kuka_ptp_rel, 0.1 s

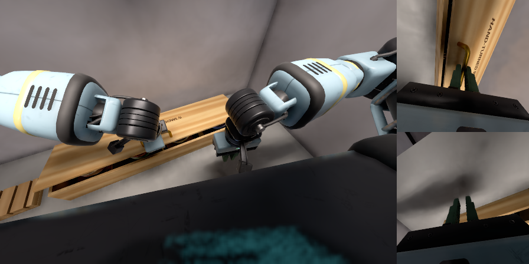R joints 115 41 -102 139 -92 82 -83, 302 -147 150, -1 0 -100, 0 100 0, 15. L joints 121 24 -107 126 66 -85 27, 422 81 166, 45 9 -89, 87 18 46, 10. Torso joints 464. Base. Head -12 55. Camera 147 -15 550, 56 -11 -82, -20 -98 0

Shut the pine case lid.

L: PTP_REL {A1 -0.08, A2 -0.01, A3 -0.06, A4 0.05, A5 -0.13, A6 0.00, A7 0.09}
L: GRIP(0.3)
